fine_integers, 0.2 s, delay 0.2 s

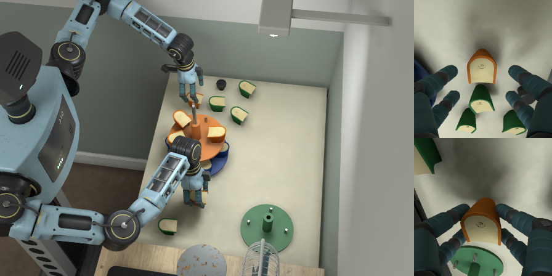R 468 44 69, 14 -19 -97, 3 98 -19, 28, tips 19 -22 129, 19 22 130, -19 27 131, -19 -26 131. L 381 447 82, 14 -1 -99, 5 100 0, 60, tips 19 38 131, 19 -38 131, -19 -39 131, -19 39 131. Base. Camera 671 -664 1537, -12 53 -84, 99 16 -4
46776,4413,6926,229,29899,-2825,2777,1885,-2235,12939,1857,2163,12974,-1857,2665,13112,-1857,-2638,13072,38122,44724,8153,782,30049,-61,6048,1915,3833,13102,1857,-3835,13101,-1857,-3879,13094,-1857,3865,13092,0,0,0

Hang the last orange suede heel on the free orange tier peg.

46116,9476,13589,-10226,27570,-1994,1294,1861,142,11928,1857,-1492,10954,-1857,-1629,10769,-1857,1535,10827,38109,44725,8161,781,30047,-60,6127,1911,3853,13103,1857,-3886,13110,-1857,-3846,13092,-1857,3887,13094,-8,14,1
